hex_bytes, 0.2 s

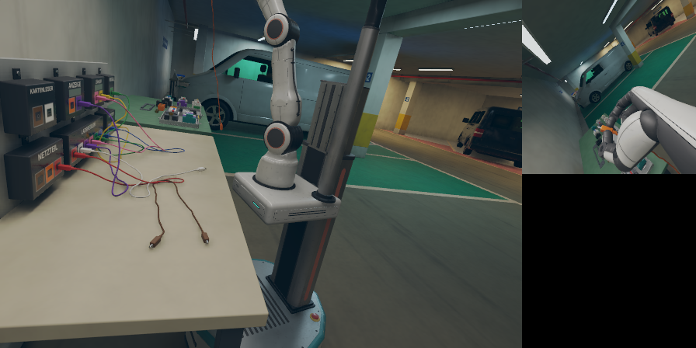R -328 -389 1478, -75 30 59, 62 -1 78, 0, tips 26 51 154, 27 78 157, 9 64 89, -14 62 79, -31 60 72. Base. Camera 1210, 6 31 95, 98 -18 0

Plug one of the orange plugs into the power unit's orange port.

7375DE87887975F7E0FFF800800800800800800800800800800800800800800800800800800
